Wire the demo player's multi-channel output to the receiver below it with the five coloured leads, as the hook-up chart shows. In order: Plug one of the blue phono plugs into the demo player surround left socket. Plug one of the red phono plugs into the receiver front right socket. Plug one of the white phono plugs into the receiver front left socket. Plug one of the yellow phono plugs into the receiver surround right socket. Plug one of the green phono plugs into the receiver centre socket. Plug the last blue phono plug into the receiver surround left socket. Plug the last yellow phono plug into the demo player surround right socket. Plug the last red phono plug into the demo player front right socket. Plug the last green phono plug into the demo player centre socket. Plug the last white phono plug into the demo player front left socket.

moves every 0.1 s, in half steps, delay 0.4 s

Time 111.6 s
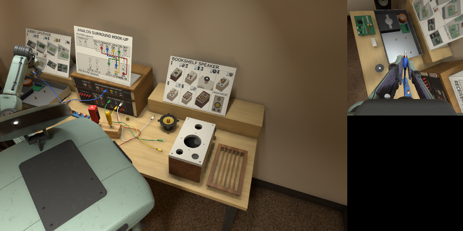C543 R294692554471580553564475573011e316689443

R604404499530540501500
R608412494530538503500e493498491
R618418489529538505500e495498492
R623424482527536505500e500500498
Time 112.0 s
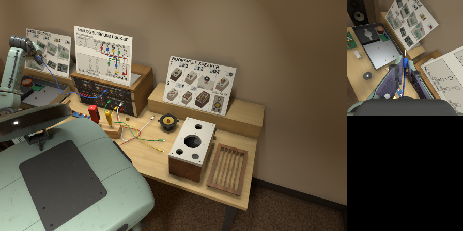C543 R312667555485566573580465548011e317684441

R626438478523534506500e505502506
R632448473521534508500e507502507
R629460468517532508500
R633468463515530510500e517512530
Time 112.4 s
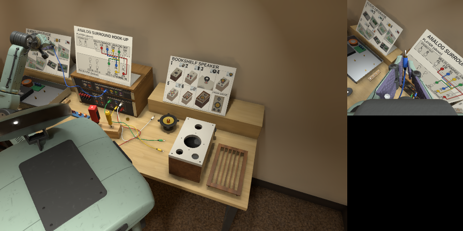C543 R335648554505550587591461517011e316683440

R635482461511526511500e524512534
R634492459509524511500e525500525
R632502455506520513500e531496527
R634512453502518516500e540498536
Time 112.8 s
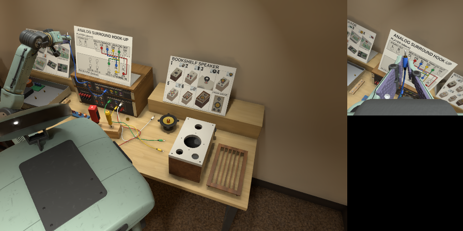C543 R363638548523538590594466490011e318683441

R632528453498514518500e554506550
R628538454494512521500e562504550
R623550452490510519500e570504551
R616560453486508520500e567496539
